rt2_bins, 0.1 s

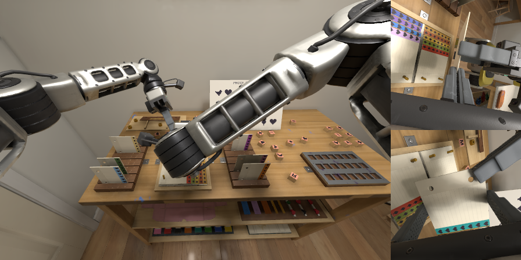R 407 15 132, 73 -1 -69, 69 -1 73, 99. L 445 56 162, -63 -40 -67, -73 1 68, 1. Base. Head -2 40. Camera 125 -3 431, 76 -3 -65, -3 -100 0

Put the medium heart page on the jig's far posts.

0 128 128 128 128 128 128 37 128 128 128 128 128 128 208 128 128 128 128 128
